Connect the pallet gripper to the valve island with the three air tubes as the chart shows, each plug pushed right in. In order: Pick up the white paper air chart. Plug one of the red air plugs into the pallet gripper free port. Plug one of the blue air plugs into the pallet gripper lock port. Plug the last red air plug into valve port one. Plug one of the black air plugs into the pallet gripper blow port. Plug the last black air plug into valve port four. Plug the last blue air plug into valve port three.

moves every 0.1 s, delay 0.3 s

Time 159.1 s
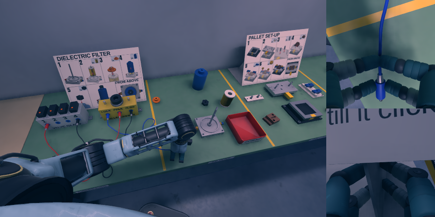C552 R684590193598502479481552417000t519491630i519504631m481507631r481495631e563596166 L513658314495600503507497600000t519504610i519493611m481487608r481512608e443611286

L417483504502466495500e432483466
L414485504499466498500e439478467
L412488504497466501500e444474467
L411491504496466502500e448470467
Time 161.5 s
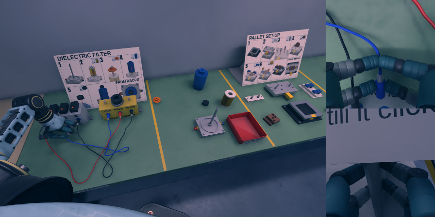C552 R684590192598502479481552417000t519491630i519504630m481507631r481495631e564596166 L386657332517598495403516483000t519504610i519493610m481488607r481512608e391593261

L499500500
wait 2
L499499502
L498499504
L497498506499499501500
L497498507
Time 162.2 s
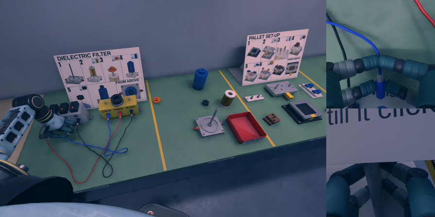C552 R684590192598502479481552417000t519491630i519504630m481507631r481495631e564596166 L385658333517598495403515483000t519504610i519493610m481488607r481512608e391593261

L497498508
L498499507
L498499507
L498499506
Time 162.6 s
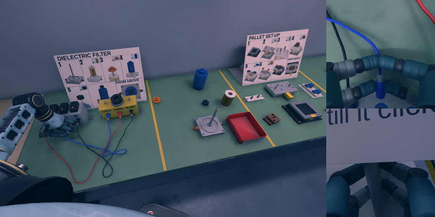C552 R684590192598502479481552417000t519491630i519504630m481507631r481495631e564596166 L385658334516599494403515483000t519504610i519493610m481488607r481512608e391593264

L498499507
L499500507
L499500507
L499500505
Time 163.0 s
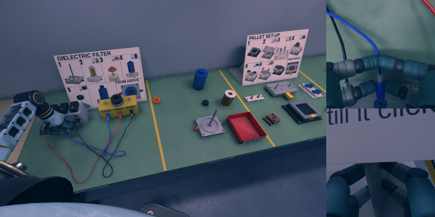C552 R684590192598502479481552417000t519491630i519504630m481507631r481495631e564596166 L384657336516599494403514482000t519504610i519493610m481488607r481512608e392592266

L499499503500500500500
L499500502
hold
hold
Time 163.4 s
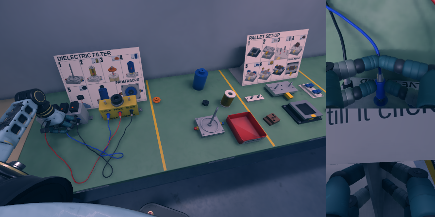C552 R684590192598502479481552417000t519491630i519504630m481507631r481495631e564596166 L384657339516599494403514482000t519504610i519493610m481488607r481512608e392592268

hold
Lt500492493i500512490m500508495r500492494
L499500502499500499500t500490491i500516486m500512492r500488491
L499500504t500489491i500517485m500512491r500488490
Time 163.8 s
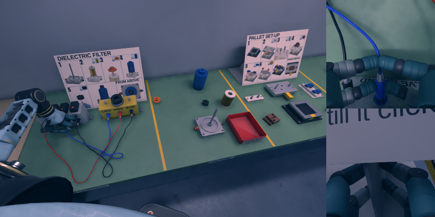C552 R684590193598502479481552417000t519491630i519504630m481507631r481495631e564596167 L384657339516599494403514482000t519504610i519493610m481488607r481512608e392592269

L499500506m500512491r500488490
L498500508t500489491
L498500509
L498500510
L497500511
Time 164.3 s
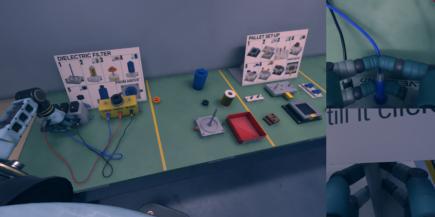C552 R684590193598502479481552417000t519491630i519504630m481507631r481495631e564596167 L384657339516598493403515482000t519503609i519493610m481489607r481511607e393592270

L497501511
L497501511
L497500512
L497500511
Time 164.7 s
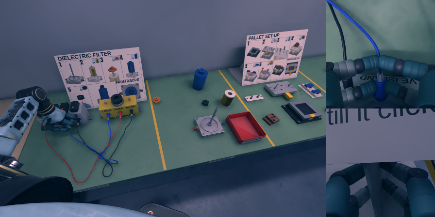C552 R684590193598502479481552417000t519491630i519504630m481507631r481495631e564596167 L383657342517598493403515482000t519503609i519493610m481489607r481511607e393592273

L499502503
L499502502r500488491
hold
hold
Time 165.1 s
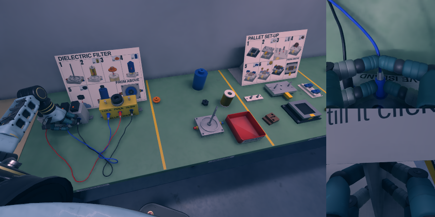C552 R684590193598502479481552417000t519491630i519504630m481507631r481495631e564596168 L383657343517598493403515482000t519503610i519493610m481489607r481511607e393592276

hold
hold
L500500502
L500500500
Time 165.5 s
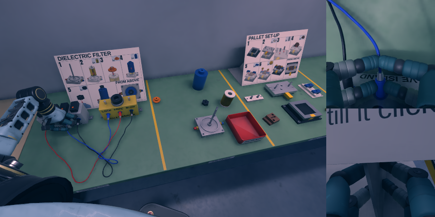C552 R684590193598502479481552417000t519491630i519504630m481507631r481495631e564596167 L383657342516598494403515482000t519503610i519493610m481489607r481511607e393592273

hold
hold
hold
Lt500490491i500516486m500511492r500489492
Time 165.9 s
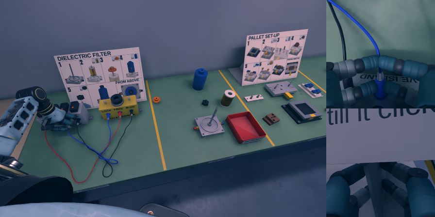C552 R684590193598502479481552417000t519491630i519504630m481507631r481495631e564596167 L383657342516598494403515482000t519503610i519493610m481489607r481511607e393592273

Lt500492493i500514489m500508495r500492495
Lt500493495i500511492m500505497r500495497
Lt500495496i500509494m500503498r500497498
L500501500t500494496i500509493r500496498
L500501499i500510492m500505497r500495497
L500501498t500493495i500511492
Lm500506496r500494496
L501501498t500493494i500512491r500493496
Li500512490m500507495r500493495
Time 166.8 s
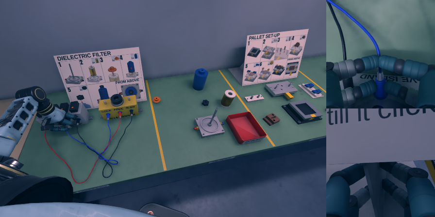C552 R684590192598502479481552417000t519491630i519504630m481507631r481495631e564596167 L383657341516598493403515482000t519504610i519493610m481488607r481512607e393592272

Lt500492493i500513490r500492495
Li500513489m500508495
L500500498t500491493i500514489r500491494
Li500514488m500509494
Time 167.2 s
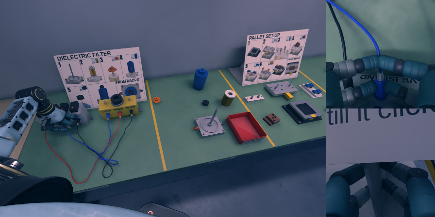C552 R684589192598502479481552417000t519491630i519504630m481507631r481495631e564596166 L383657340517598493403515482000t519503610i519493610m481489607r481512607e393592271

hold
Lt500497495i500508491m500505496r500495496
Lt500508499i500496497m500497500r500502500
Lt500512499i500488499m500492502r500508502
Lt500515501i500487501m500491503r500509503
Lt500510501i500490501m500492502r500508502
Lm500497501r500503501
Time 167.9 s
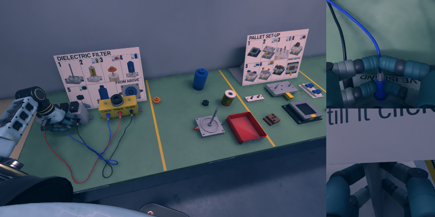C552 R684589192598502479481552417000t519491630i519504630m481507631r481495631e564596166 L383657340517598493403515482000t519506608i519493608m481488607r481512607e393592271

hold
hold
hold
L500499499
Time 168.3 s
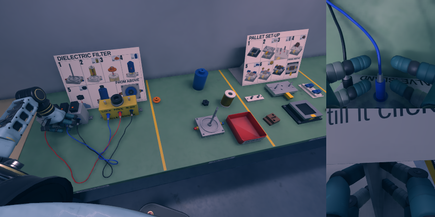C552 R684590192598502479481552417000t519491630i519504630m481507631r481495631e564596166 L383657340517598493403515482022t519519609i519481609m481480609r481520609e393592271

L499495499
L499490497
Ri500474482 L500481493
L501472487
L504461479
L509452473501500500500
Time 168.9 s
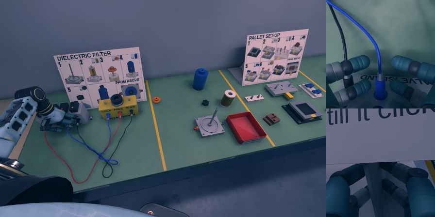C552 R684590192598502479481552417000t519491630i519504630m481507631r481495631e564596166 L383656340517598493403515482024t519520609i519480609m481480609r481520609e392591270

L518448473503500502500
L528449479506501504500e492494467
L542455491509501506500e495496476
L554461504513502508500e497497488
